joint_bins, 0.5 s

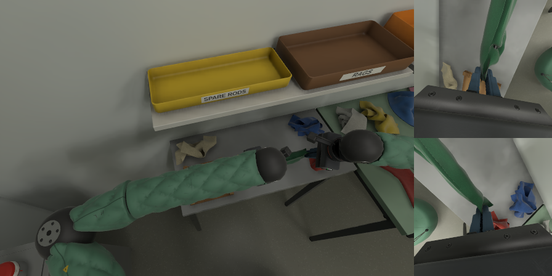R joints 84 57 -74 131 73 -90 6, 652 -199 113, 38 6 -92, 85 -41 33, 2. L joints 91 36 -83 126 73 -91 -1, 653 21 113, 36 -7 -93, -93 -3 -36, 13. Torso joints 455. Base. Camera 417 211 748, 52 -9 -85, -21 -98 -3

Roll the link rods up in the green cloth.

130 128 125 128 128 130 129 3 128 128 127 128 127 128 128 16 149 128 128 128
